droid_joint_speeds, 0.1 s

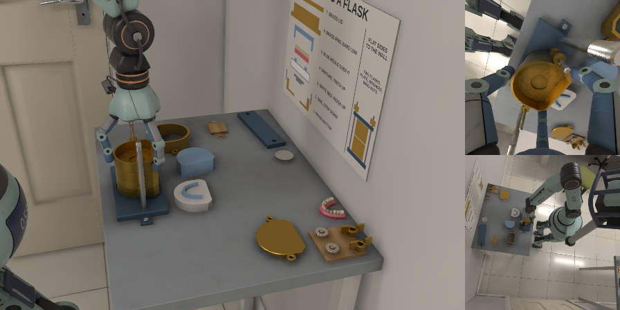R joints -9 14 138 -4 20 13, 298 52 95, 0 0 -100, 100 1 0, 96, tips 0 -58 147, 48 28 147, -48 27 147. Torso joints 280. Base. Camera 245 -788 605, 24 82 -53, 96 -27 3

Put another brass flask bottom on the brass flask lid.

[0.00, -0.09, 0.00, 0.02, 0.09, -0.01, 0.23, 0.000, -0.020, -0.001, 0.024, 0.013, 0.001, -0.023, 0.015, 0.000, 0.000, 0.000, 0.000, 0.00]
